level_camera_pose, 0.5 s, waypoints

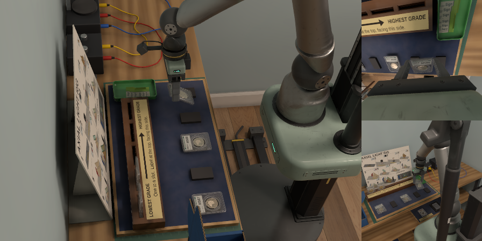R 59 1120 1057, 6 99 -14, -14 15 98, 62. Camera 2043, 5 76 64, 100 -7 0
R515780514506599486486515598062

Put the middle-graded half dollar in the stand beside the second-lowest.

R504774483455585472476519595052
